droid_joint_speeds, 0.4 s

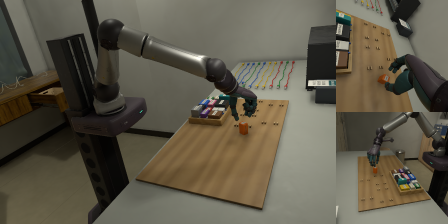R joints 29 47 42 82 2 37 -58, 637 75 868, 0 0 -100, 60 80 0, 35, tips 15 22 124, 23 72 126, 6 72 125, -10 40 66, -21 39 60. Torso joints 578. Base. Camera 861 -785 1300, -49 77 -40, 87 47 -17

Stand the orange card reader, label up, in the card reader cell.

[-0.02, 0.06, -0.03, 0.04, -0.02, -0.11, -0.01, 0.63, 0.000, 0.000, 0.000, 0.000, 0.000, 0.000, 0.000, 0.000, 0.000, 0.000, 0.000, 0.000, 0.000, 0.000, 0.000, 0.000, 0.000, 0.000, 0.000]
